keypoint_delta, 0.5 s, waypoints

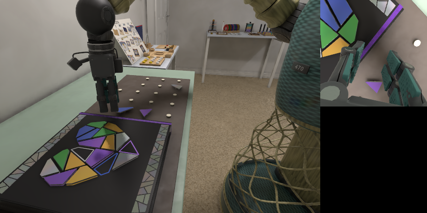R -153 244 454, -1 100 0, -17 0 99, 45. Camera 1110, 0 50 87, 100 0 0

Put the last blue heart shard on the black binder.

R521520566496500500508500502
